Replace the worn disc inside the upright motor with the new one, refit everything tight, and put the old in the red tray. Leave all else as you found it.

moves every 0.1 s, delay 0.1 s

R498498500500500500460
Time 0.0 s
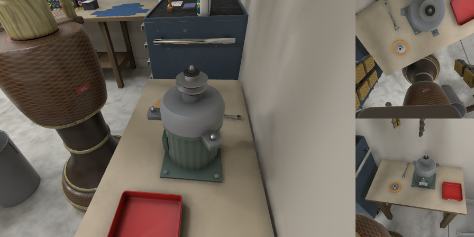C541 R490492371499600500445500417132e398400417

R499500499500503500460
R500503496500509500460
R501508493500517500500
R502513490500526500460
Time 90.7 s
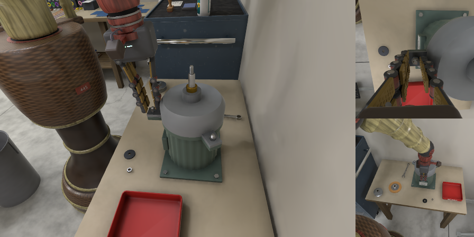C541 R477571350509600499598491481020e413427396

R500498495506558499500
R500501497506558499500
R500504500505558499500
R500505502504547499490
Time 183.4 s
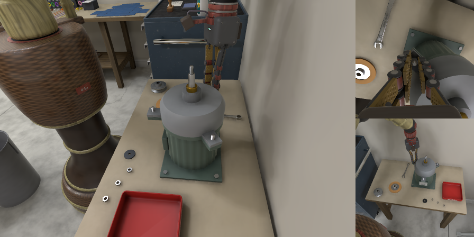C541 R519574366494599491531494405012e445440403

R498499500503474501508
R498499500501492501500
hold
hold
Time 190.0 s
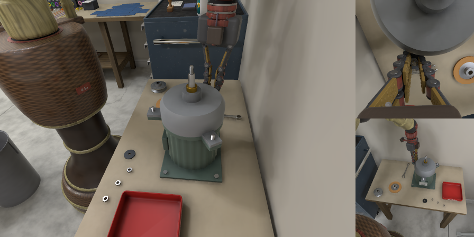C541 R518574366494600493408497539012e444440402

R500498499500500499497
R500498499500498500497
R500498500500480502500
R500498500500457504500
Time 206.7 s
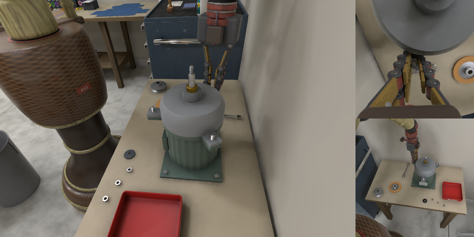C541 R518573366494600494407497538012e445439402

R500498500500448506500
R500497500500441508500
R500497500501439509500
R500497500503439508500
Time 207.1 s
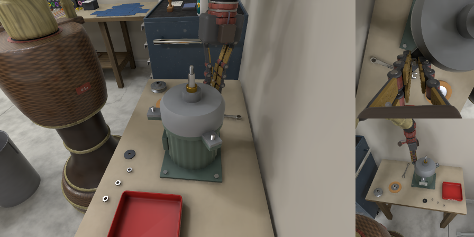C541 R518573366492599489406489467012e446439403

R500497500505439507500
R499497500505439507500
R499497500505440507500
R499497500506441505500
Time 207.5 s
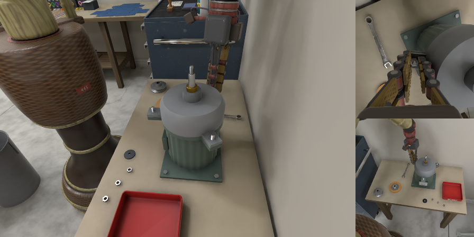C541 R518573366492599488466486407012e446439403

R499498500507442504500
R498498500507441503500
R498498500505449503510
R498498500503471502508
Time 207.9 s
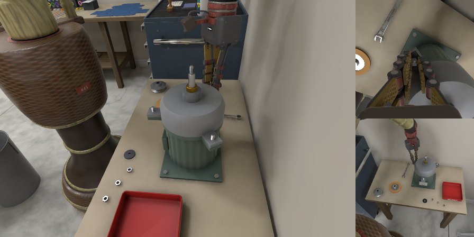C541 R519573366495600492548496412012e445438402

hold
hold
R498498500500500500500
hold
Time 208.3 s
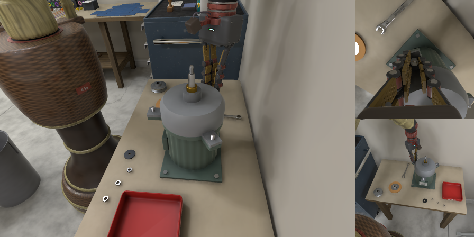C541 R518573366495600493561498421017e445438402

hold
hold
R499497500500509499500
R499493500499531497500
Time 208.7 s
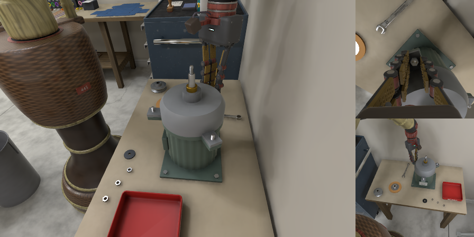C541 R519573366495600493557498418020e445438402

R499491500497551496500
R499493501497559496500
R500497502497560496500
R500499501497560496500
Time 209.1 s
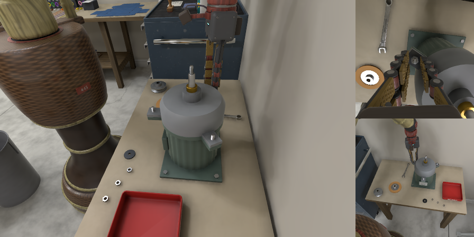C541 R519571366495600493493493400020e444437402

R499499500497560495500
R498499500498561495500
R497498500498561495500
R497498499497560496500
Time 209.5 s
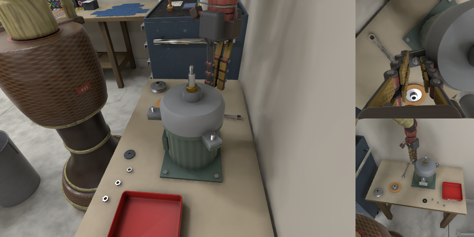C541 R519571367495600493419492442020e444437402

R497500498497560496500
R498503498497560495500
R498505499498551496490
R499502500499529498500
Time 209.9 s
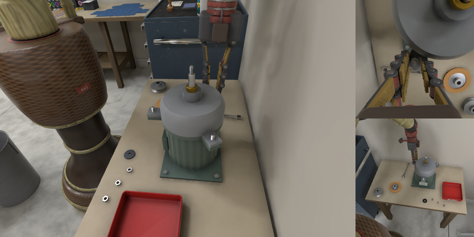C541 R518572366495600493403496523020e444438402

hold
hold
hold
hold
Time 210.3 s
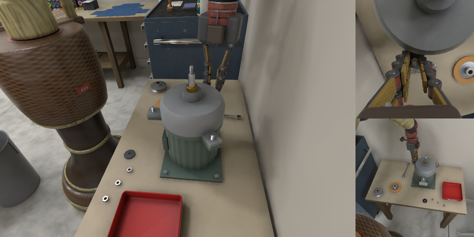C541 R518573366494600493408497538013e445438402

R499498499500500499496
hold
hold
hold
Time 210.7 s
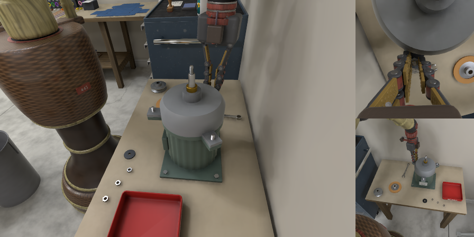C541 R518573366495600493408498538011e444438402

R499498499500491501500
R499498499500469503500
R499498500500449506500
R499498500500441508500
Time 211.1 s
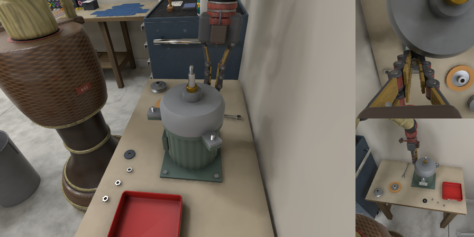C541 R518573366494600492401495511011e445438402

R500498500501440509500
R499498500503440508500
R499498500504440507500
R499498500505440507500
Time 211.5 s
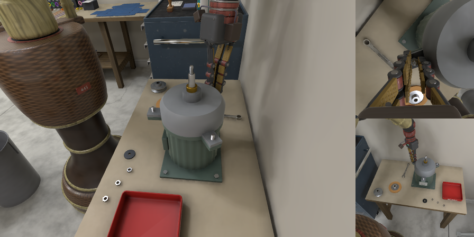C541 R518573366491599488428486432011e446439403

R499498500505440507500
R499498499506441506500
R498498499507442504500
R498499499507442503500
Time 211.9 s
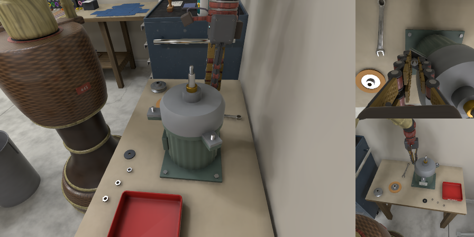C541 R519573366493599491516492402011e446438403

R498499499506448503500
R498498500503468502500
hold
hold
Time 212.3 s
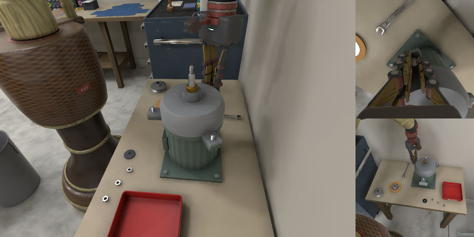C541 R519573366495600493561498421011e445438402

hold
hold
hold
hold
hold
R498498500500500500509
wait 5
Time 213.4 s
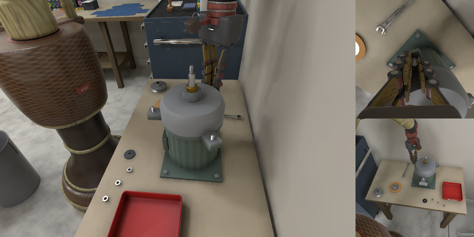C541 R518573366495600493561498421014e445437402

hold
hold
R499497500499507499500
R499493500498529498500
